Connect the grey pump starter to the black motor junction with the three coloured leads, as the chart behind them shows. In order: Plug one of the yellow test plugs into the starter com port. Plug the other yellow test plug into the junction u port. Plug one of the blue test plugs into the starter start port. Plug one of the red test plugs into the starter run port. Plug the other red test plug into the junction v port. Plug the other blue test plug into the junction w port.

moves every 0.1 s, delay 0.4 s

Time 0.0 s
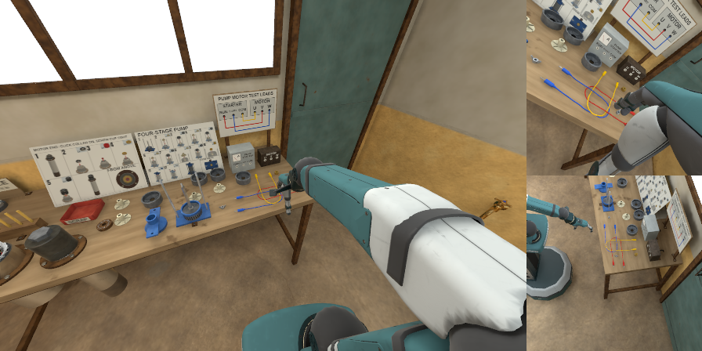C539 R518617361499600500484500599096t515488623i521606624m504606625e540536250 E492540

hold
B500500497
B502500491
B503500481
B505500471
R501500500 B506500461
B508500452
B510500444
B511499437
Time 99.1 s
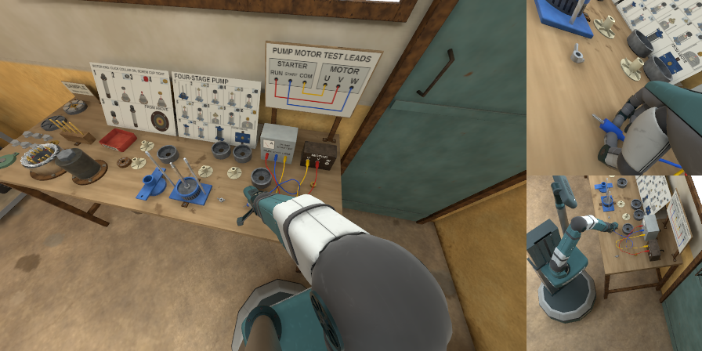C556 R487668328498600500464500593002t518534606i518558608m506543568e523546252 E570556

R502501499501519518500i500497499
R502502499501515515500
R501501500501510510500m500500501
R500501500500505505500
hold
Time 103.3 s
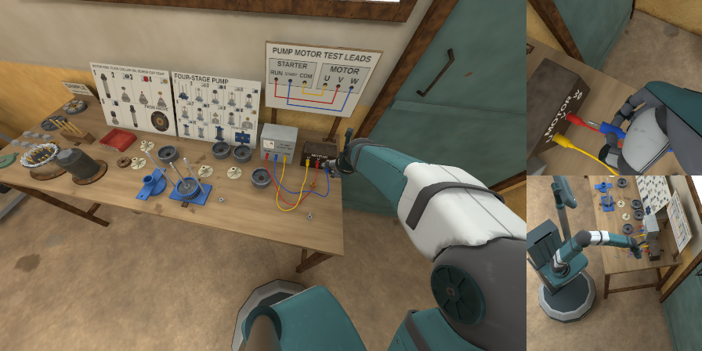C556 R560642353450571550575564484002t518534606i519557607m506545563e550543250 E570556

R504513508
R502507504
hold
hold
hold
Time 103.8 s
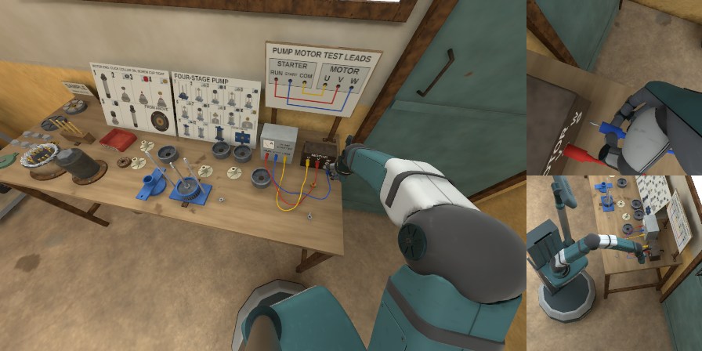C556 R566656360453571552572566476002t518534606i519557607m506545563e554553262 E570556

hold
R500500501
R500500503
R500499505
R500499505
R501500505
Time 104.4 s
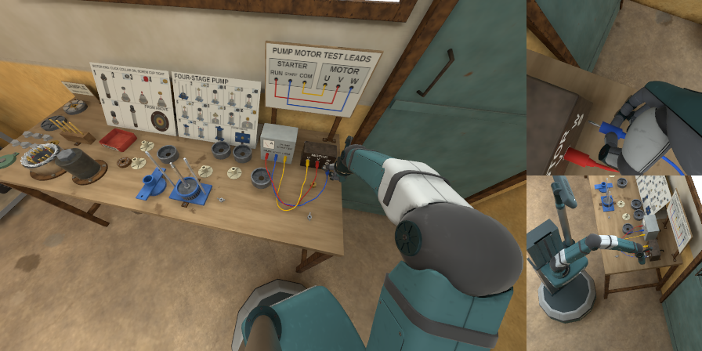C556 R566657361453571553572566476002t518534606i519557607m506545563e554554264 E570556

R501500505
R502500506500499500500
R501499505
hold
hold
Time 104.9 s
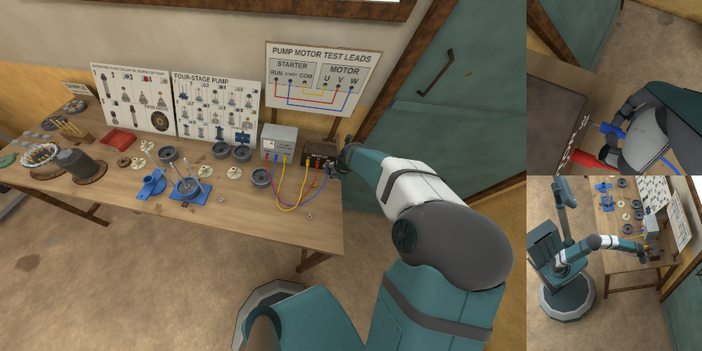C556 R566657363453571553572566476002t518534606i519557607m506545563e554556265 E570556

R501500503
R501500506t502519489i503482489
R502500508t503520488i504481488
R502500508
R502499507t503520487
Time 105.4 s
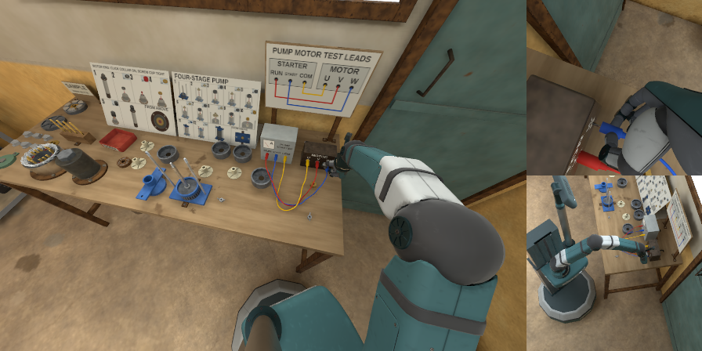C556 R566657365452571552572565477001t518534606i519557607m506545563e554557266 E570556

R502498508500500500500
R502499509
R502499509
hold
hold
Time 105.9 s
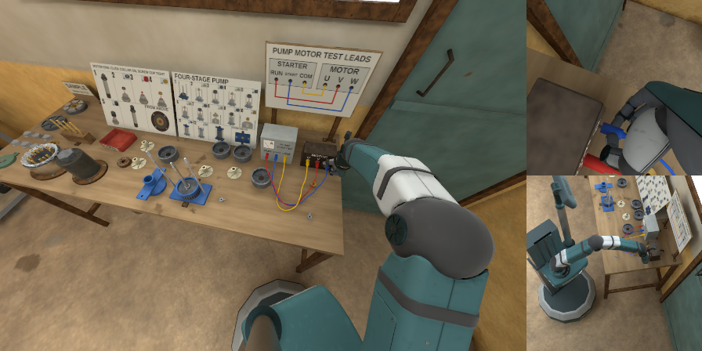C556 R567657367452571552572565477001t516535606i519556608m506545563e555559268 E570556

R500499501
R499500498
R499500497
hold
hold
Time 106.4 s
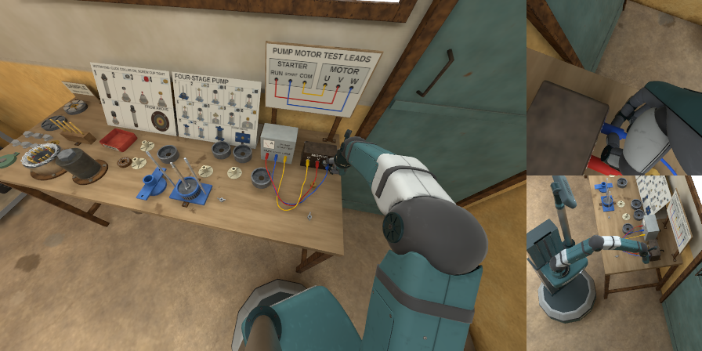C556 R567657369452571552572565476001t515535606i518557608m506545563e555560269 E570556

R500500499t502516491i503485491
R500500500t501506497i501494497
Rt500499500i500501500
Rt500496501i499503500
R500500500t500495500i499504499
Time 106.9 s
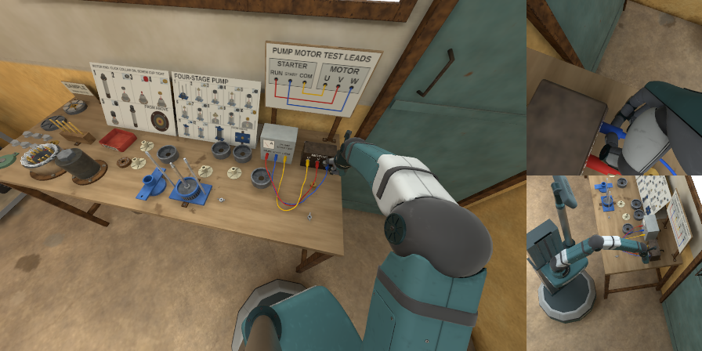C556 R567657368452571552572565477001t517535606i519556608m506545563e555559268 E570556

R501499499t500494501i499506500m500499505
R503491494t500498500m500500506
R503482488t501501499i500502500m500500506
R495468485m500500506
R485459486500498500500t500498500i500504500m500499505
R473456487500495500500t500497500m500500502
